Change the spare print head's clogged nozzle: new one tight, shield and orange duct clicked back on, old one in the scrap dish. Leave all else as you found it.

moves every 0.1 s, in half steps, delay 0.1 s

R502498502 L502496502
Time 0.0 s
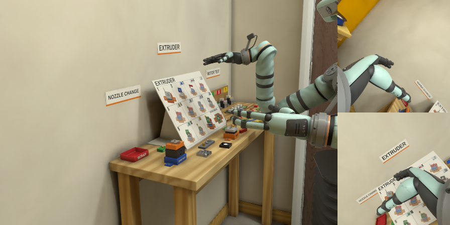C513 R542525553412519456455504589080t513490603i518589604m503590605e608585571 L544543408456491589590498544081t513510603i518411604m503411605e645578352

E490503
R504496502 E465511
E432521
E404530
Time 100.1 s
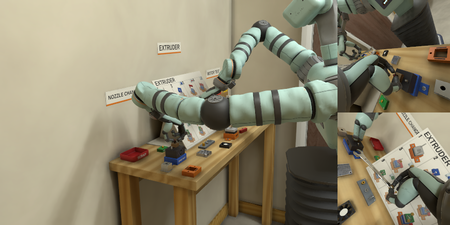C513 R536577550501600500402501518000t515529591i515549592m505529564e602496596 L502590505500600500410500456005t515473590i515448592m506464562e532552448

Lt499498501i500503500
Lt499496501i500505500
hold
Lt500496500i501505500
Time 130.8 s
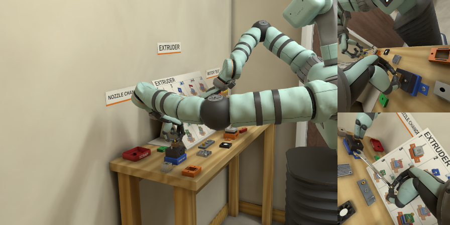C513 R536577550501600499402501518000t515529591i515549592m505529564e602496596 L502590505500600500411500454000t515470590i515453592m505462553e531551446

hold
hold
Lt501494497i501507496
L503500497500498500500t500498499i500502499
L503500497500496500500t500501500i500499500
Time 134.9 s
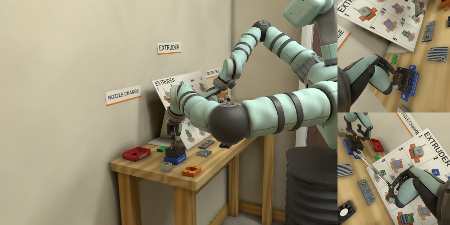C513 R536577550501600500402501518000t515529591i515549592m505529564e602496596 L502590505500600498531498405000t514470590i516452592m505464557e532550414

L501500501501618499500t501492496i502509496
L503500500501618499500
L504500501501618499500m500499498
L504498501500610500500
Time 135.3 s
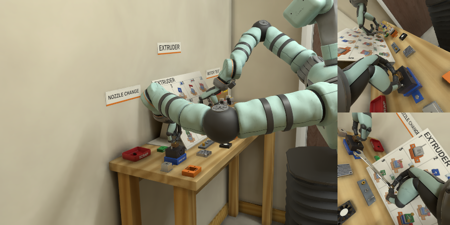C513 R536577550501600500402501518000t515529591i515549592m505529564e602496596 L502590505500600500445500416000t514470590i517453592m505464555e531553430

L504498501500568500500
hold
L503500497499504501500
hold
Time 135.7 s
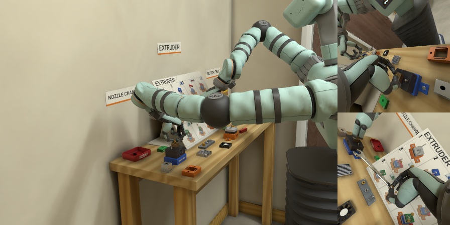C513 R536577550501600500402501518000t515529591i515549592m505529564e602496596 L502590505500600500410501455000t515470590i518453592m505463553e531550447

Lt501494497i499507496
Lt501498499i500502499
L503500500500498500500t500501500i501500500
L503500500500496500500t500501500i501499500
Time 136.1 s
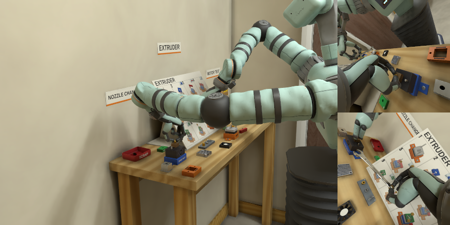C513 R536577550501600500402501518000t515529591i515549592m505529564e602496596 L502590505500600500410500456000t514470590i516453592m505463553e531550447

L501500499500486500500t500502500i501497500
L501498499500446500500t499503500i500497500
L503498497499406501500i500497500
L501496493500388500500t500502500
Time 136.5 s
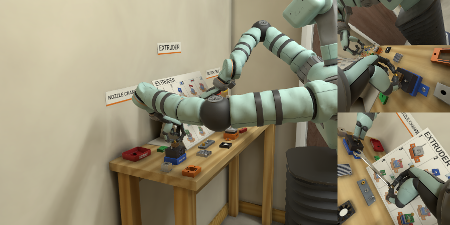C513 R535577550501600499402501518000t515529591i515549592m505529564e602496596 L502591506500600500421500439003t515472590i518451592m505463553e531552441

L501496493503384500500
L501496496501384501500t500500501i499498500m500501503
L501496499501384501500i498499500m500501506
L503496500503384500500m500501506
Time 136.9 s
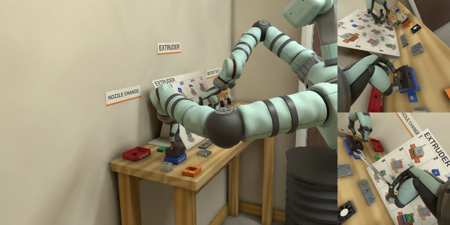C513 R536577550501600500402501518000t515529591i515549592m505529564e602496596 L501591505500600498496498400005t514474590i517449592m505463554e532553418

L504496499503386500500m500500505
L503496497501386501500i499500500m500500504
L501496499501384501500
L503496500501382501500
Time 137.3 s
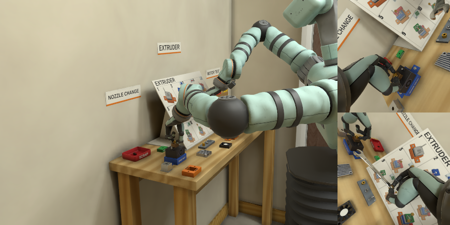C513 R536577550501600500402501518000t515529591i515549592m505529564e602496596 L502591504501600499581499442005t514474591i515448592m505464561e531544418

L504496501500384500500
L503496500499384501500
L503494500499392501500
L503492500499432501500
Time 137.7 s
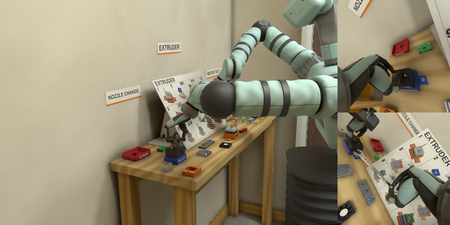C513 R536577550501600500402501518000t515529591i515549592m505529564e602496596 L502591504501600501599499515005t514474591i515448592m505464562e529538433

L503494497497476500500
hold
hold
hold
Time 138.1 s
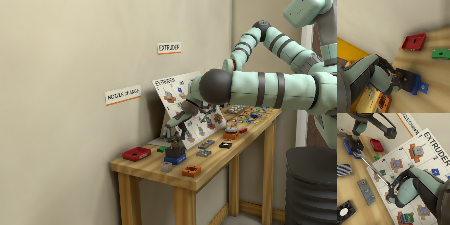C513 R536577550501600500402501518000t515529591i515549592m505529564e602496596 L502590504500600500590500544005t514474591i515448592m505464562e530533441

hold
L503498500t500495500i500505500
L503498500
Li500505500
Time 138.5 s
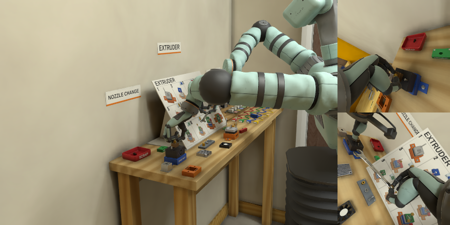C513 R536577550501600499402501518000t515529591i515549592m505529564e602496596 L502591505500600500590500544002t514471591i515450592m505464562e530533441

Lt500497500i500500499
Lt501500499i501502499
Lt501497497i501506497m500500498
Lt501494495i502509495m500500497
Lt501493496i502509495
Li502509495m500500497
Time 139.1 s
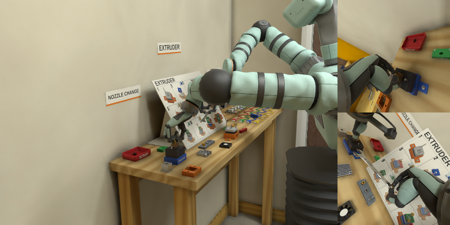C513 R536577550501600500402501518000t515529591i515549592m505529564e602496596 L502591504500600500590500544000t515469590i516452592m505464560e530533441

Lm500500497
Li500509495
Lm500500497
L501498501500526500500
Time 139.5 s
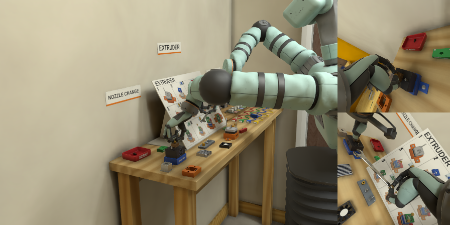C513 R536577550501600500402501518000t515529591i515549592m505529564e602496596 L502591504500600500590500544000t515469590i517452592m505464557e530533441

L501498501500574500500
L501498499501606499500m500499498
L501498499501616499500e505548402
L501500501500618500500
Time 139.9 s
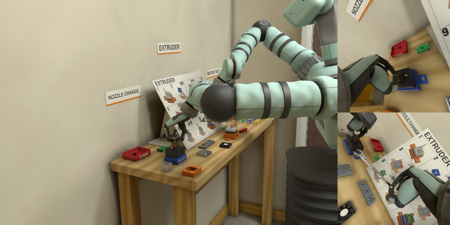C513 R536577550501600500402501518000t515529591i515549592m505529564e602496596 L502591504501600500599499487000t515469590i516452592m506463554e530541429

L501500501501620501500
L503500500501620501500
L501498501501616501500
L501498501500616500500
